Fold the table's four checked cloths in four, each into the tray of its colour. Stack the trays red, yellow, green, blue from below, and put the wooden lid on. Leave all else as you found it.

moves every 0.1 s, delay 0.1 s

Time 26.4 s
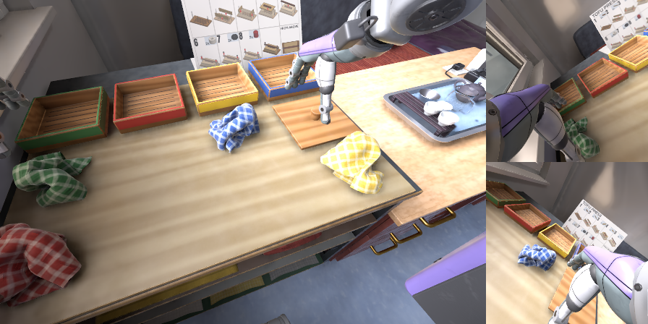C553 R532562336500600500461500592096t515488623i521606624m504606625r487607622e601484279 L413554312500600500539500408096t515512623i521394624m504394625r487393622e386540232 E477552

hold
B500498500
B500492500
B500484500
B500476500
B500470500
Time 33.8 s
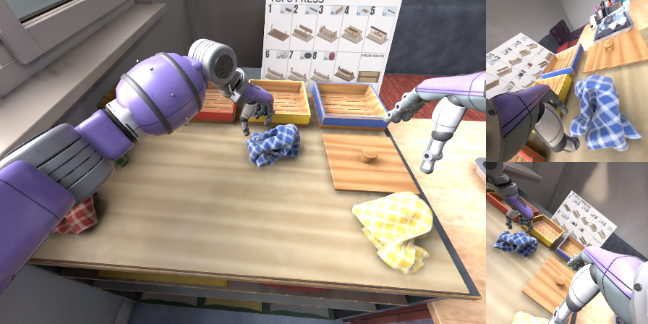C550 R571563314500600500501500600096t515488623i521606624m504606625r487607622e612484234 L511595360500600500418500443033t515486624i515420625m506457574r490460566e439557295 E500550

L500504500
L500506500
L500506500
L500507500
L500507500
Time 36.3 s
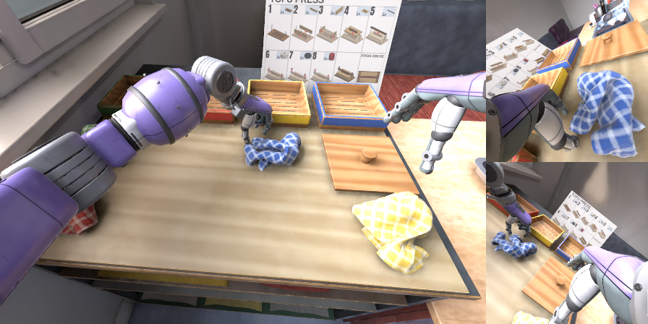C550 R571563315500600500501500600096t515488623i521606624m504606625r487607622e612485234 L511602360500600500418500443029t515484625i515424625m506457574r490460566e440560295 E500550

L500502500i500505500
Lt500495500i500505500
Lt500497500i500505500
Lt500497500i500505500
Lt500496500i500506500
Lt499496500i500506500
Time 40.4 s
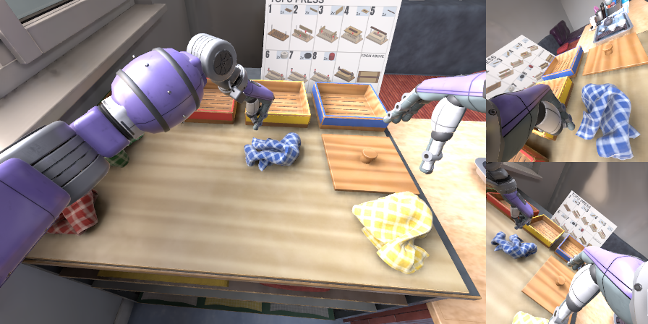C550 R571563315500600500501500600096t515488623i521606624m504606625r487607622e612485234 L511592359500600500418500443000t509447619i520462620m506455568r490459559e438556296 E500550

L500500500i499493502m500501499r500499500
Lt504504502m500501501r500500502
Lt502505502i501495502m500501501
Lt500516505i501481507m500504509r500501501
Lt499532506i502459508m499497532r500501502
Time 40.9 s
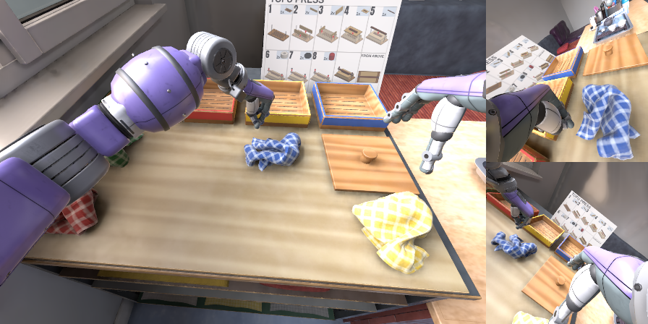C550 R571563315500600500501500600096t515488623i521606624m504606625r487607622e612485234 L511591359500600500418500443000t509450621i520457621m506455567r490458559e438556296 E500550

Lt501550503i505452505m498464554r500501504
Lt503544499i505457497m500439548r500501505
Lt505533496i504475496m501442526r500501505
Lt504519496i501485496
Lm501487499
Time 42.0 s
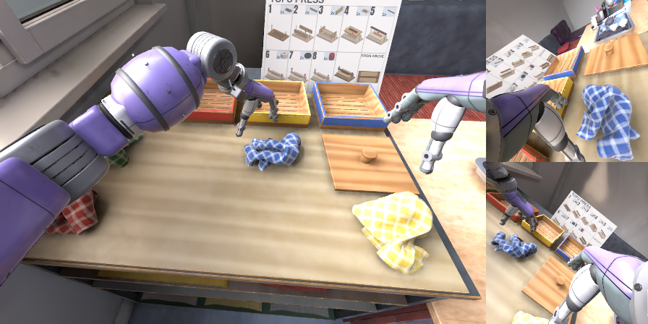C550 R571563315500600500501500600096t515488623i521606624m504606625r487607622e612485234 L511591359500600500419500441093t514508624i524400626m506400625r490460566e438556296 E500550

L502501496500484500500t501487500i500512500m500512500
L503502496500483500500t500487500i500513500m500512500
L503502496500483500500t500488500i500512500m500512500
L503503495500484500500t500488500i500512500m500512500
L503504496500484500500t500490500i500505500m500505500
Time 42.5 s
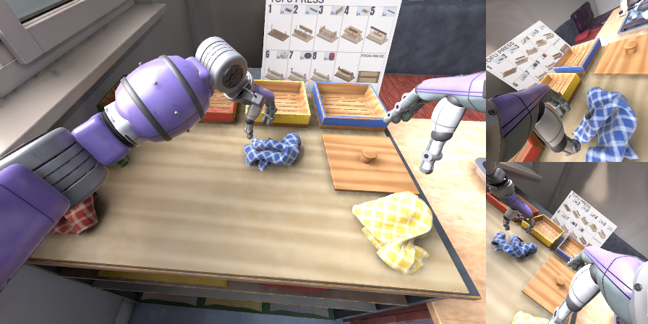C550 R571563315500600500501500600096t515488623i521606624m504606625r487607622e612485234 L512592357500600500438500422054t515489624i524420625m506419625r490460566e437558295 E500550

L503506497500484500500t500492500i500505500m500505500e505503500
L503508497500486501500t500498500i500503500m500503500
L502511498500490501500t500502500i500501500m500501500
L502510498500494500500t500495499i500504499m500504499r500500499
Lt500499500i500501500m500501500r500499500
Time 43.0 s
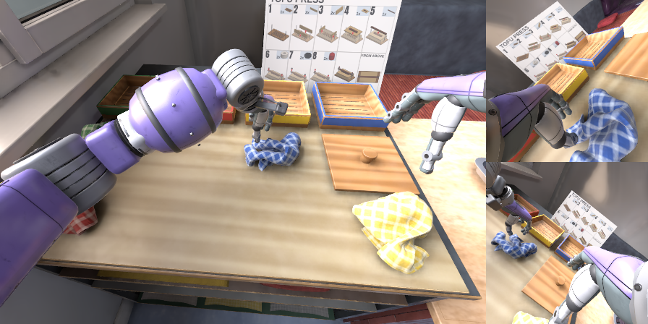C550 R571563314500600500501500600096t515488623i521606624m504606625r487607622e612484234 L513595355500600500460500409037t515479624i524428625m506428625r490460566e440561294 E500550

L500502499t500495499i500502499m500503499r500500499
Lt500501500i500499500m500499500r500500501
hold
Li500499501
L500501500
L500503501
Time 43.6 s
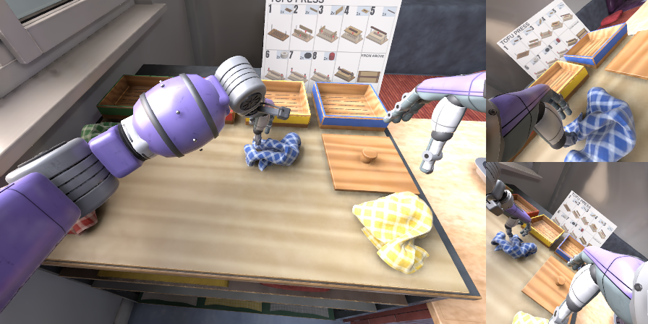C550 R571563314500600500501500600096t515488623i521606624m504606625r487607622e612484234 L513597355500600500462500408033t515477624i524429625m506429625r490460566e440562294 E500550

L500505500
L500506500
L500506500
L500506501
L500506500
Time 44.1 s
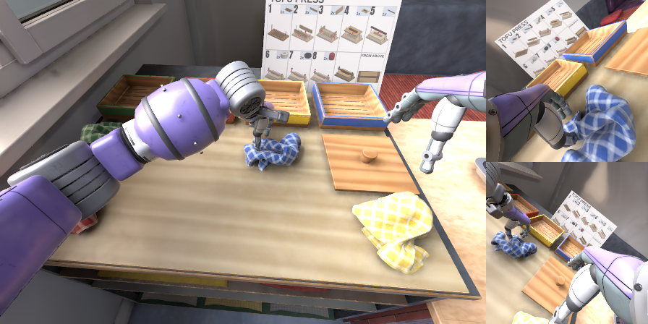C550 R571563314500600500501500600096t515488623i521606624m504606625r487607622e612484234 L513599355500600500461500408034t515478624i524428626m506429625r490460566e440563293 E500550

L500507500
L499506500
L500506500
L500506500
L500500500
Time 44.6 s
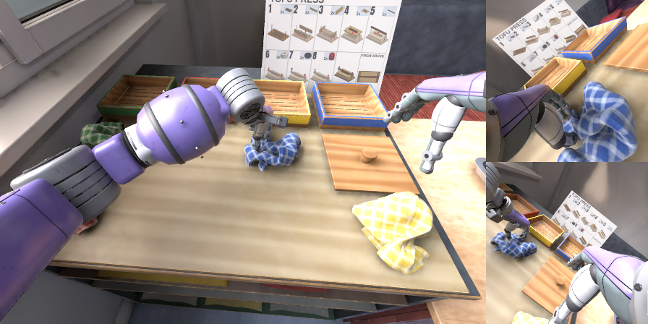C550 R571563314500600500501500600096t515488623i521606624m504606625r487607622e612484234 L513602355500600500461500408034t515478624i524429626m506429625r490460566e440564293 E500550

Lt500500501
Lt500500501
hold
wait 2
Lt500497500i500503500m500501501
L500501500t500494500i500506500m500504501
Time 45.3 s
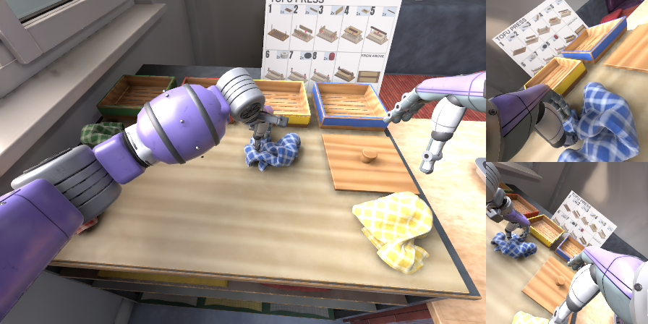C550 R571563314500600500501500600096t515488623i521606624m504606625r487607622e612485234 L513602355500600500461500408034t515478625i524429626m506428625r490460566e440564293 E500550

L500502500
Lt500494500i500506500m500506500
L500503500t500494500i500506500m500506500
Lt500494500i500506500m500506500
Lt501494500i500506500m500506500
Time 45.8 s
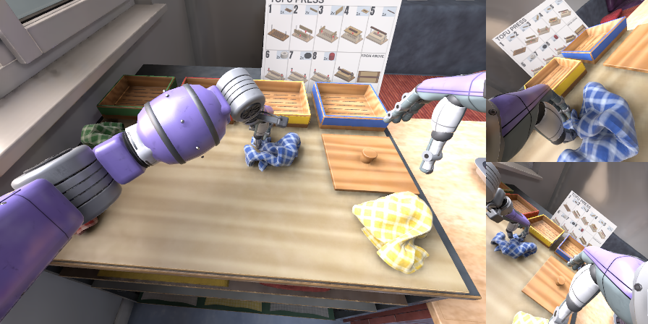C550 R571563315500600500501500600096t515488623i521606624m504606625r487607622e612485234 L513602355500600500461500408019t514471625i524438626m506436626r490460566e440564293 E500550

Lt501493499i500506499m500506499
Lt501493499i500506499m500506499
Lt501493499i500506499m500506499
Li500504500m500505500
Lt500495500i500504500m500505500
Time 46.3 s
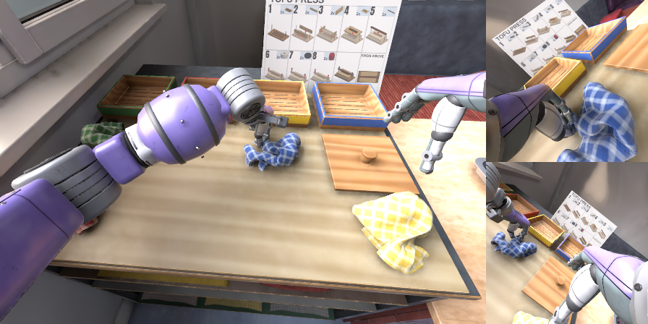C550 R571563315500600500501500600096t515488623i521606624m504606625r487607622e612485234 L513602355500600500461500408004t515464625i524446625m506444625r490460566e441564293 E500550

Lt500495500i500504500m500505500
Lt500495500i500505500m500505500
Lt500493500m500505500
Lt500492500i499505499m500505500
Lt501492497i499503499m500503498r500500499
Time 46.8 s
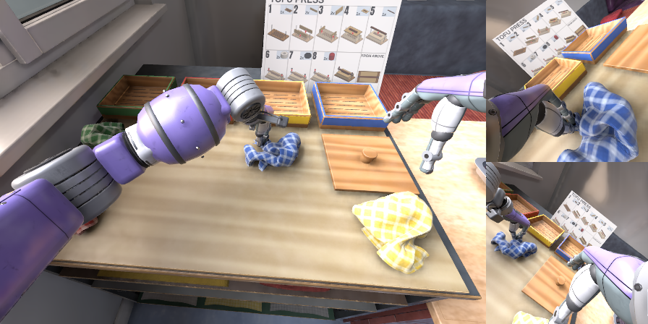C550 R571563315500600500501500600096t515488623i521606624m504606625r487607622e612485234 L514602355500600500461500408000t515461626i524451625m506449626r490460566e440564293 E500550

Lt502483494i498507498m499508496r500500497
Lt502473490i497510496m498513494
L499503500t503473489i496511495m499512494r500500497
Lt502474490r500500497
Lr500500497
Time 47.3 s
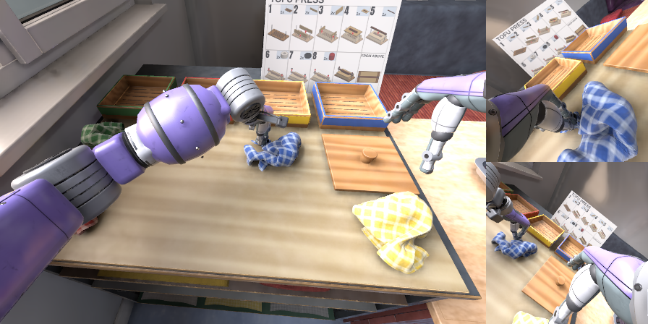C550 R571563315500600500501500600096t515488623i521606624m504606625r487607622e612484234 L513602355500600500461500408000t516456625i525453625m506454625r490460563e440564293 E500550

Lr500500497
Lr500500497
hold
Lr500499497
hold
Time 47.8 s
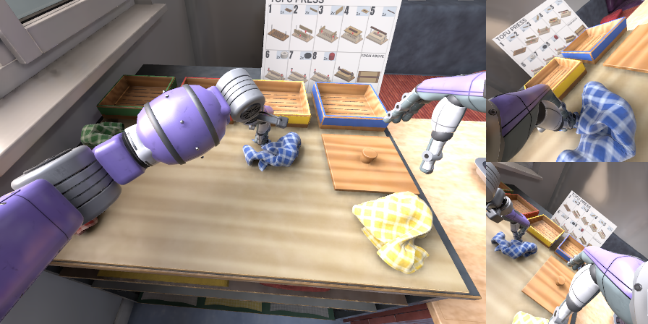C550 R571563315500600500501500600096t515488623i521606624m504606625r487607622e612484234 L513602355500600500461500408000t514454625i524452625m504455624r490460559e440564293 E500550

L500502500
L500499500r500499499
L500495500
L500490499r500499499
L500486498r500499499
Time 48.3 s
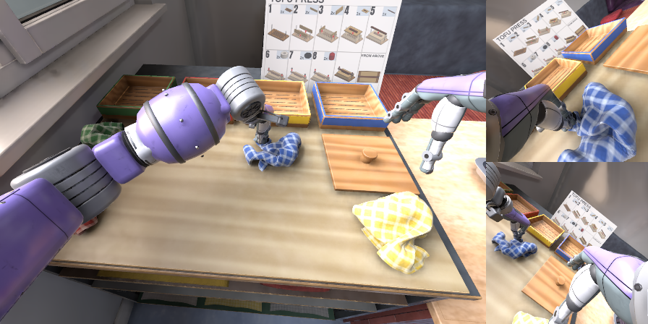C550 R571563314500600500501500600096t515488623i521606624m504606625r487607622e612484234 L513601355500600500461500408000t514454625i524452625m504455624r490458556e440564293 E500550

L500483498m501509495
L500483499
L499483499
L500484498t500503500i500498500m502495501r500501502
L500487498r500502505
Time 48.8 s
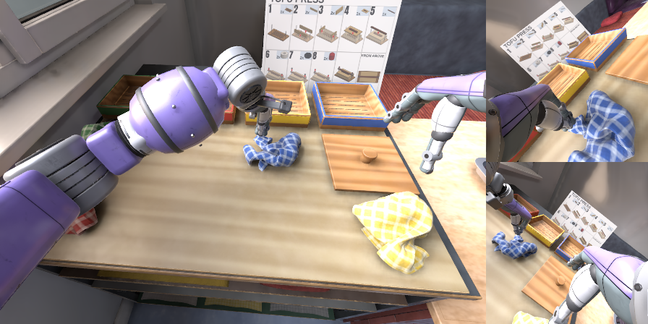C550 R571563314500600500501500600096t515488623i521606624m504606625r487607622e612484234 L513592354500600500462500408000t515454625i524451625m505455625r490457555e440561294 E500550

L500490499r500502507
Lt500497498i499502499m500500499
L500498500t500498498m500499500r500500502
Li499502500
Lm499499501
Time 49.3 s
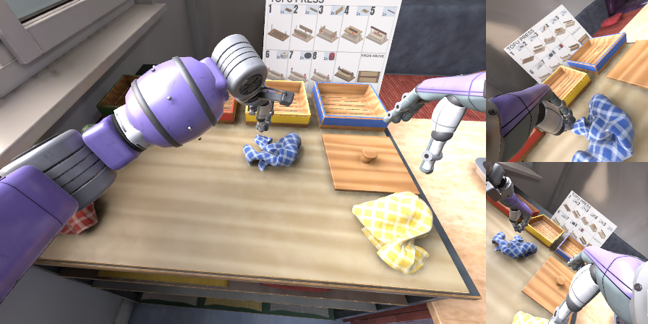C550 R571563314500600500501500600096t515488623i521606624m504606625r487607622e612484234 L513589353500600500462500408000t516456624i525449625m506452624r490459562e440559295 E500550

hold
Lt499503501i501494502m500496502
Lt499517503i502483503m500482505r500503511
Lt499536504i501460502m500461506r499494539
Lt500546501i498452498m499453502r497461558
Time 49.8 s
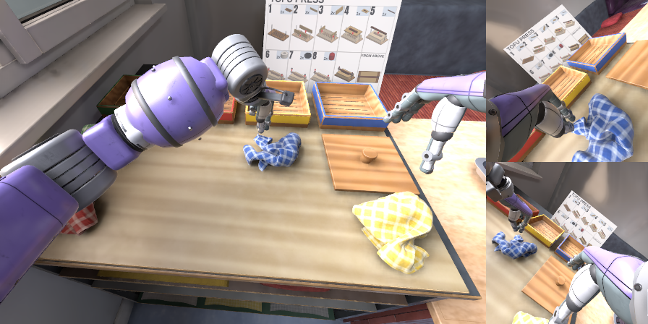C550 R571563314500600500501500600096t515488623i521606624m504606625r487607622e612484234 L513589353500600500461500408008t515464625i525440628m505442628r490462568e440559295 E500550

Lt501537498i497462496m498459497r498432547
Lt500526495i496481495
Li498492497
Lr500489498
Lt500502499i499499500m501499499
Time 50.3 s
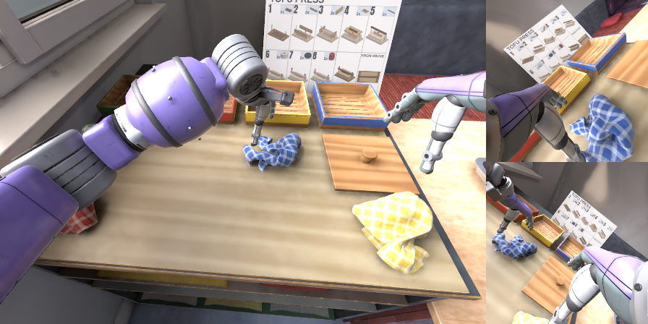C550 R571563314500600500501500600096t515488623i521606624m504606625r487607622e612484234 L513589353500600500461500408096t515510624i522396625m503394626r488397623e440559295 E500550

Lt500498500i499506501m501502499r500500499
L498500496500498500500t500493501i499513501m501508499r500507500
L495500492501495500500t500488502i500515501m500511500r500512500
L492500487501491500500t500484501i500512500m500512500r500512500
L490500483500488500500t500486500i500505500m500512500r500511500
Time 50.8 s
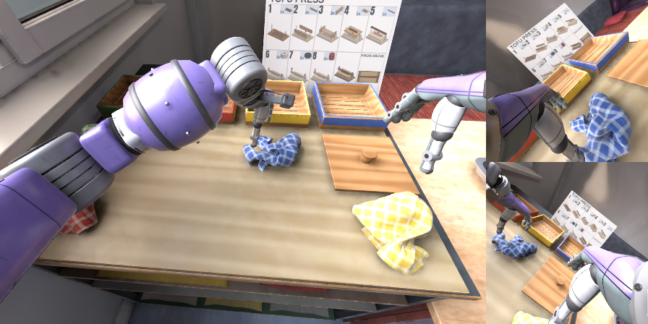C550 R571563314500600500501500600096t515488623i521606624m504606625r487607622e612484234 L512589351500600501466501406083t515504624i521408625m504403625r488402622e439560294 E500550

L490501483499486500500t500490500i500505500m500511500r500511500
L491502486500486500500t500498500i500504500m500502500e497503498
L494502489500487501500t500491500i500509500m500503500
L496503492500489501500t500499500i500501500m500501500
L498508494499491500500t500491500i500503500m500504500
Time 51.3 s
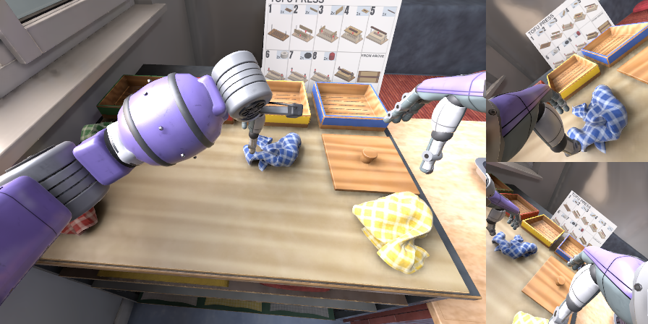C550 R571563314500600500501500600096t515488623i521606624m504606625r487607622e612484234 L508589344500600501489501401059t515489624i521418625m504413625r488415622e437562293 E500550

L498514495499493500500t500503500i500497500m500502500
L499515497500495500500
L500512499500497500500
L500508499t500502500
hold
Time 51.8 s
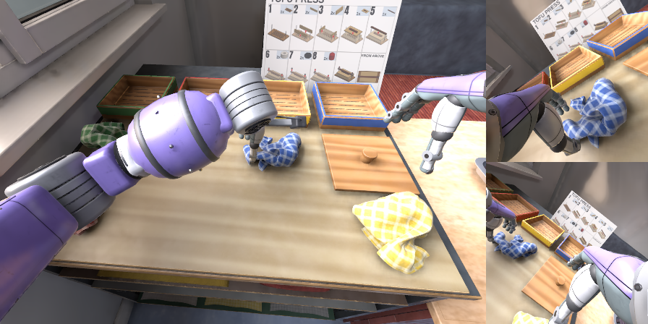C550 R571563314500600500501500600096t515488623i521606624m504606625r487607622e612484234 L507595342500600500499500400060t515491624i521416625m504415625r488415622e438566291 E500550

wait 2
L500501501
L500503501
L500505500
L500506500
L500507500
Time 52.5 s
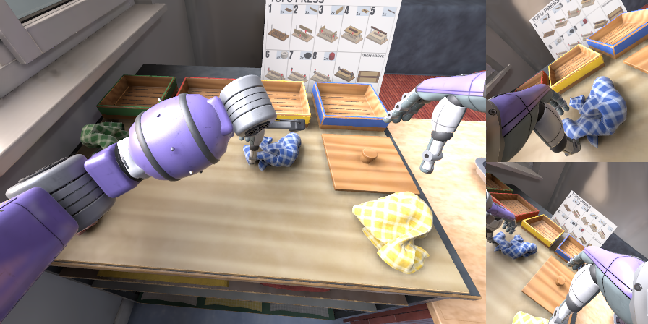C550 R571563314500600500501500600096t515488623i521606624m504606625r487607622e612484234 L507597342500600500499500400060t515491624i521416625m504415625r488415622e438567291 E500550

L500507500
L500506500
L500506500
L500506500
L500506500
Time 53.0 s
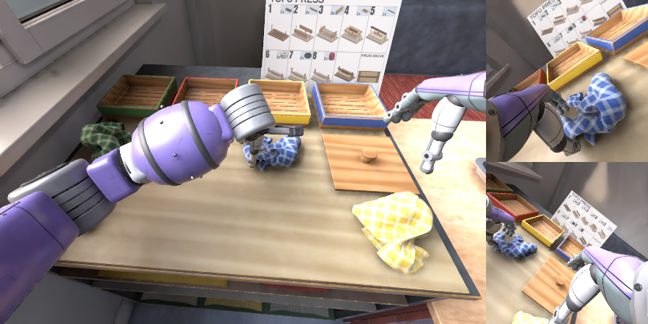C550 R571563314500600500501500600096t515488623i521606624m504606625r487607622e612484234 L507600342500600500499500400060t515491624i521416625m504415625r488415622e438568290 E500550

L500506500
L500506500
L500506500
L500500500
hold
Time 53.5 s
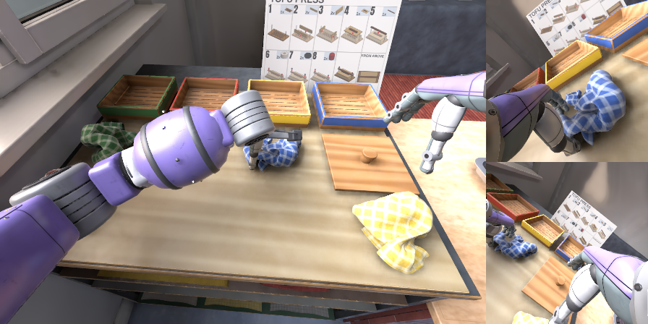C550 R571563315500600500501500600096t515488623i521606624m504606625r487607622e612484234 L507602343500600501499501400060t515491624i521416625m504416625r488415622e438569289 E500550

hold
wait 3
Lt500498500i500502500m500502500r500501500
L500500499t500495500i500505500m500505500r500505500
hold
Lt500495500i500505500m500505500r500505500
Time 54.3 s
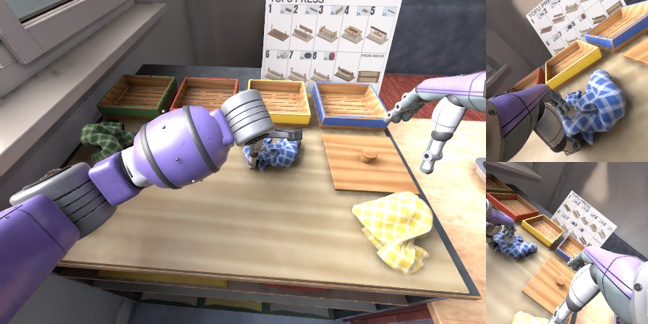C550 R571563314500600500501500600096t515488623i521606624m504606625r487607622e612484234 L507602342500600500499500400059t515490624i521417625m504416625r488416622e438569289 E500550

Lt500496500i500505500m500505500r500505500
Lt500496500i500505500m500505500r500505500
Lt500496500i500505500m500505500r500505500
L500501500t500496500i500505500m500505500r500505500
L500502500t500496500i500505500m500505500r500505500
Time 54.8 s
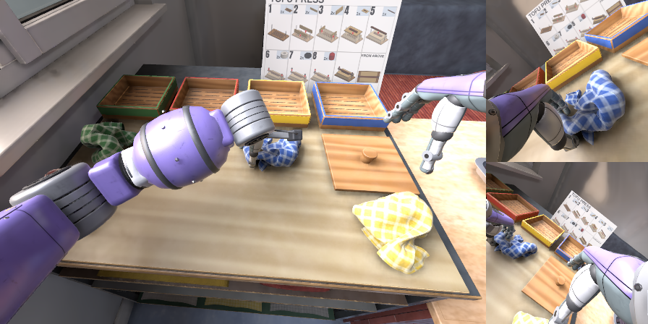C550 R571563314500600500501500600096t515488623i521606624m504606625r487607622e612484234 L507602342500600500499500400043t515483625i521425625m504425625r488425622e438569289 E500550

Lt500496500i500505500m500505500r500506500
Lt500495500i500505500m500505500r500506500
Lt500495500i500505500m500505500r500506500
L500503500t500494500i500506500m500505500r500506500
Lt500493500i500506500m500505500r500506500
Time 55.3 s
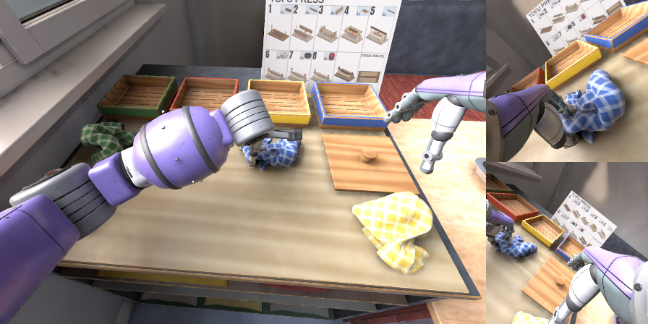C550 R571563315500600500501500600096t515488623i521606624m504606625r487607622e612484234 L507602342500600500499500400033t515480625i521432626m504432625r488433622e438569289 E500550

Li500506500m500505500r500506500
L499502501t500492499i500506500m500505500r500506500
Lt500491499i500506500m500505500r500506500
Lt500492499i500506500m500505500r500506500
Lt500494500i500506500m500505500r500506500
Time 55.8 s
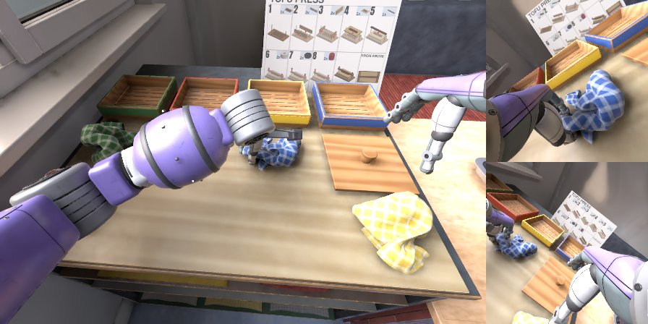C550 R571563314500600500501500600096t515488623i521606624m504606625r487607622e612484234 L507602342500600500499500400017t515473625i521440626m504440625r488442622e438569289 E500550

L500503499t500495500i500507499m500505500r500506500
Lt500495500i500508499m500505500r500506499
Lt500495500i500507499m500505500r500505499
Lt500495500i500506499m500505500
Lt500494500m500505500r500502500
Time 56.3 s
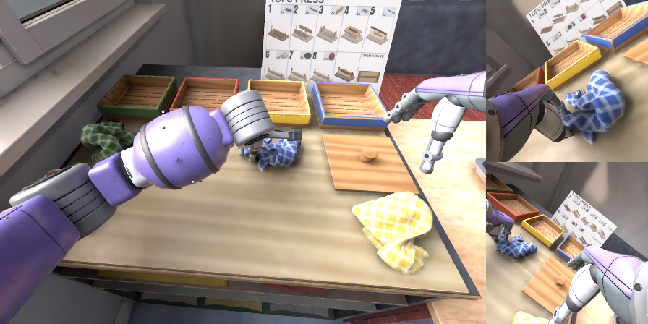C550 R571563315500600500501500600096t515488623i521606624m504606625r487607622e612484234 L507602342500600500499500400002t515466625i521449626m504447626r488451621e438570289 E500550

Lt500493500m500505500
Lt501492499
L499502500t501490499
Lt501489497i499504498m500503498
Lt503473489i498514494m500508495
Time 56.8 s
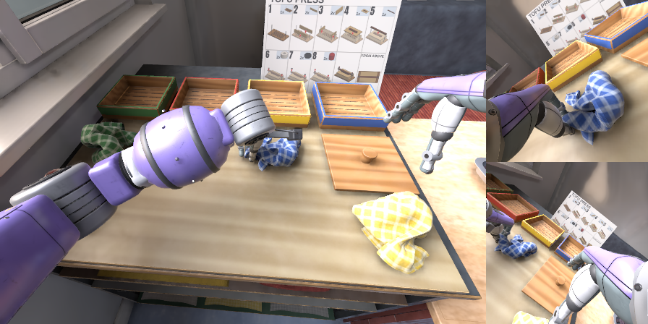C550 R571563315500600500501500600096t515488623i521606624m504606625r487607622e612485234 L507602342500600500499500400000t514464626i521451625m504452627r488453621e438569289 E500550

Lt505459478i497523488m501512492
Lt507454472i497527485m502514491
L500502501t507456473
L500502501
Lt507457474
hold
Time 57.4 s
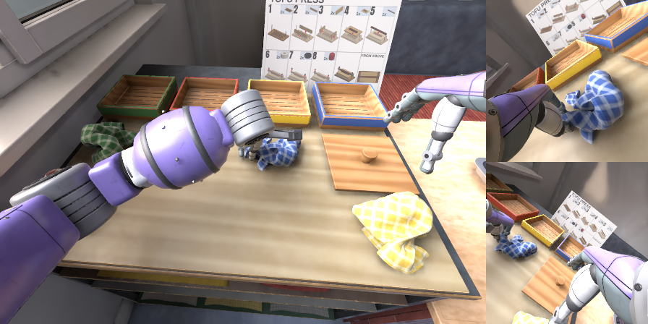C550 R571563315500600500501500600096t515488623i521606624m504606625r487607622e612484234 L507602342500600500499500400000t515459625i521450626m504452625r488453621e438570289 E500550

L500502500
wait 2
L500499500
L500496500
L500490500
L500485500
L500483500
L500484501
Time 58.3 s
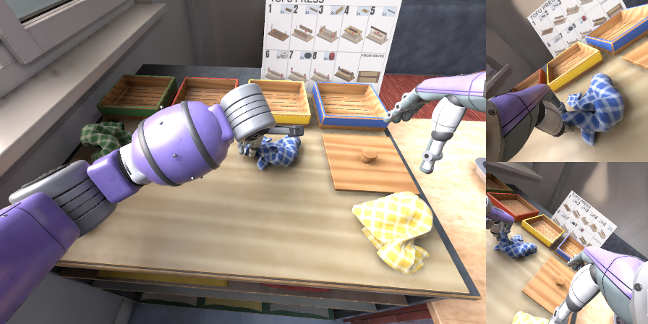C550 R571563314500600500501500600096t515488623i521606624m504606625r487607622e612484234 L507599342500600500499500400000t515459625i521450626m504452626r488453621e438568290 E500550

L500485500
L500484500
L500483500
L500484500
L500488500
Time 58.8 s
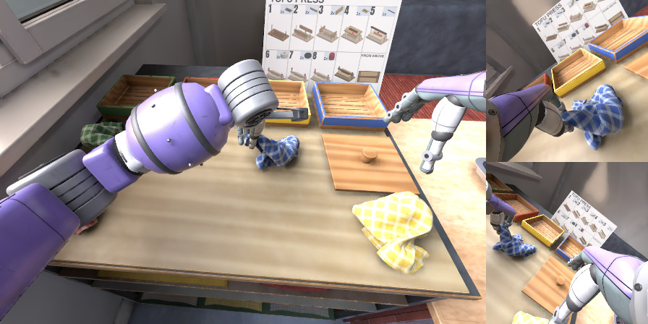C550 R571563314500600500501500600096t515488623i521606624m504606625r487607622e612484234 L507590342500600500499500400000t515459625i521450626m504452626r488453621e439565292 E500550

L500491500
L500495500
hold
hold
L500492499502501500500
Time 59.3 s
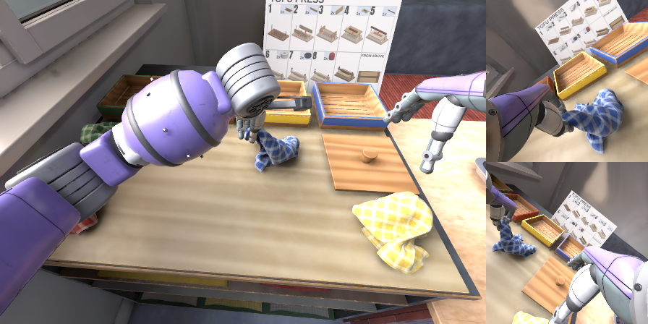C550 R571563314500600500501500600096t515488623i521606624m504606625r487607622e612484234 L507586342500600500499500400000t515459625i521450626m504452626r488453621e439563293 E500550

L499483497503504500500e494491503
L498472495504506500500
L497465494505508499500
L497460493506509499500
L496459493506509499500
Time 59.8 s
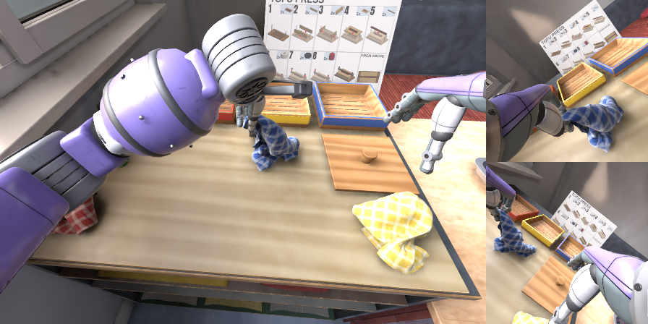C550 R571563315500600500501500600096t515488623i521606624m504606625r487607622e612485234 L506574340501600507490507401000t515459625i521450625m504452626r488453621e436559294 E500550

L495460493506509499500
L495461493506509499500e489481504
L495462493506509499500
L494460493507509498500
L494461493507509497500
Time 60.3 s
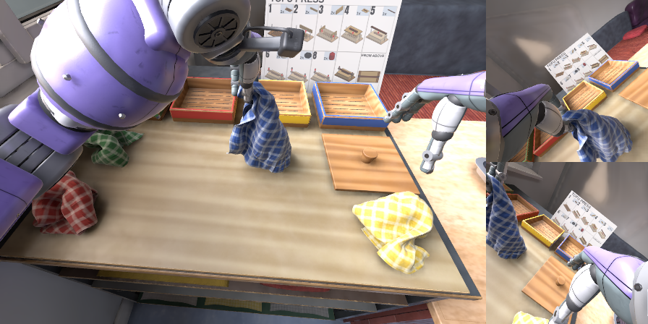C550 R571563314500600500501500600096t515488623i521606624m504606625r487607622e612484234 L504553337505598518474519405000t514459625i521451625m504452625r488453621e431550296 E500550

L492461493508510496500
L491461493509510496500
L490462493509510496500
L490462493509510496500
L488462492509510496500
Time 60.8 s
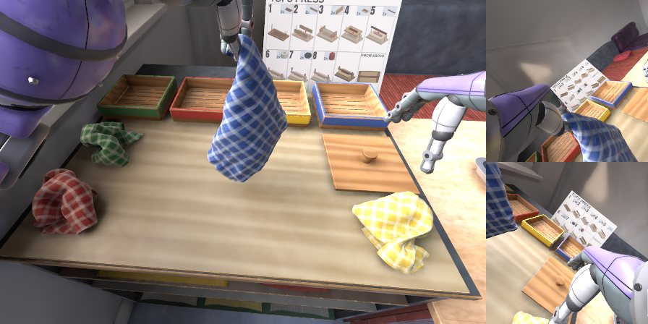C550 R571563314500600500501500600096t515488623i521606624m504606625r487607622e612484234 L500533334516594531460535415000t514459625i521451625m504452625r488453621e425545295 E500550

L488463493508509496500e484489495
L487464493508509496500e484489494
L489470495507508496500
L492478496505506497500
L496489498503503499500
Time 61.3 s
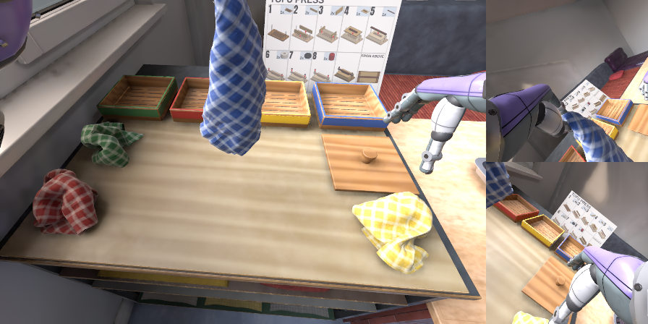C550 R571563315500600500501500600096t515488623i521606624m504606625r487607622e612485234 L494515331528587540451549428000t514459625i521451625m504452625r488453621e417540293 E500550

L499496499
hold
hold
hold
hold
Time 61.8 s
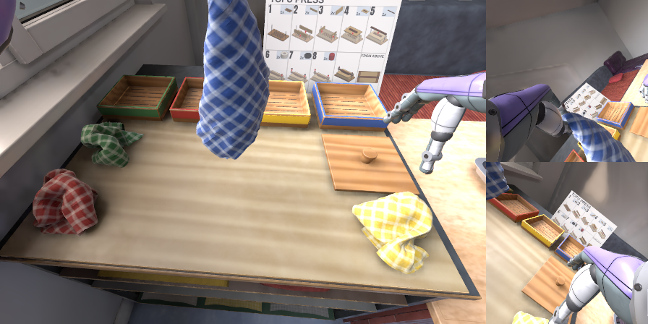C550 R571563315500600500501500600096t515488623i521606624m504606625r487607622e612485234 L494513330529587541450550430000t514459625i521451625m504452625r488453621e416539293 E500550

hold
hold
hold
hold
hold
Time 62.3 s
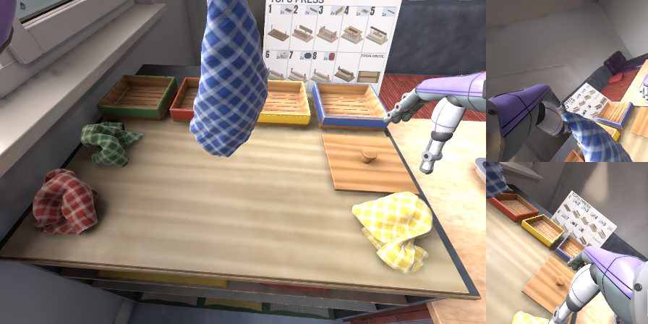C550 R571563315500600500501500600096t515488623i521606624m504606625r487607622e612485234 L494513330529587541450550430000t514459625i521451625m504452625r488453621e416539293 E500550

hold
hold
hold
hold
hold
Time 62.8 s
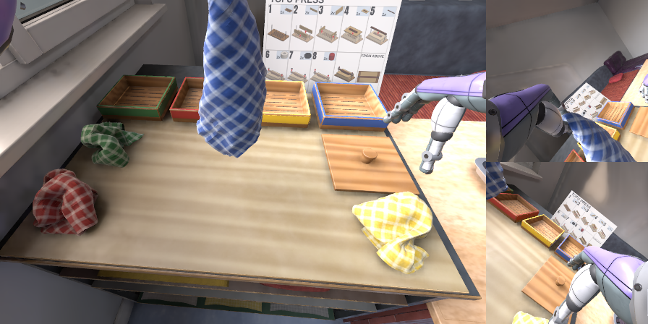C550 R571563315500600500501500600096t515488623i521606624m504606625r487607622e612485234 L494513330528587541450550430000t514459625i521451625m504452625r488453621e416539293 E500550

hold
hold
hold
hold
hold
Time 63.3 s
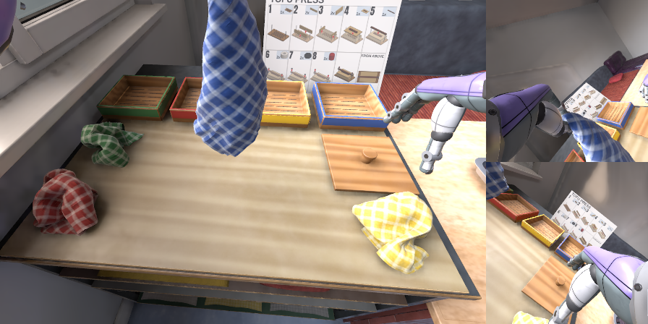C550 R571563315500600500501500600096t515488623i521606624m504606625r487607622e612485234 L494513330529587541450550430000t514459625i521451625m504452625r488453621e416539293 E500550

hold
hold
hold
hold
hold
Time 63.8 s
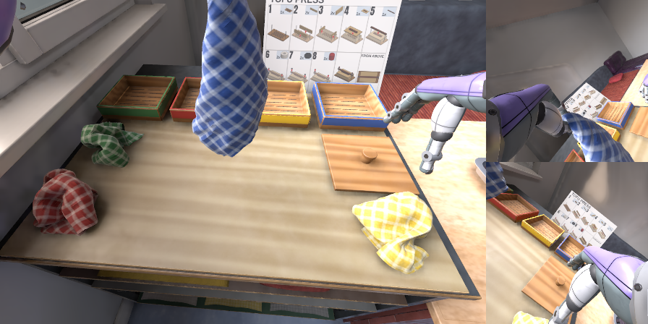C550 R571563315500600500501500600096t515488623i521606624m504606625r487607622e612485234 L494513330528587541450550430000t514459625i521451625m504452625r488453621e416539293 E500550

hold
hold
hold
hold
hold
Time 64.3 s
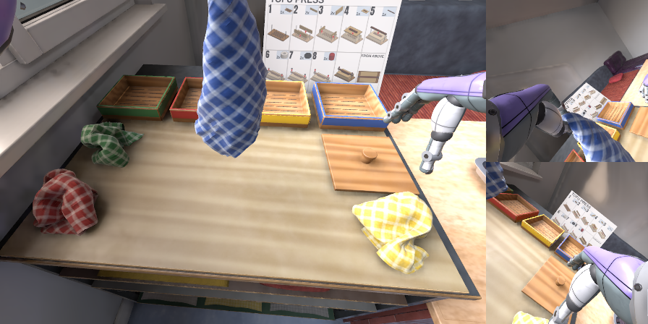C550 R571563315500600500501500600096t515488623i521606624m504606625r487607622e612485234 L494513330528587541450550430000t514459625i521451625m504452625r488453621e416539293 E500550

hold
hold
hold
hold
hold
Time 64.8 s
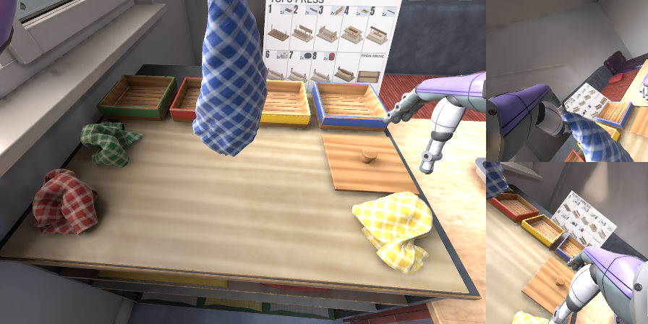C550 R571563315500600500501500600096t515488623i521606624m504606625r487607622e612485234 L494513330528587541450550430000t514459625i521451625m504452625r488453621e416539293 E500550

hold
hold
hold
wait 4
Re502504500
Re509514499
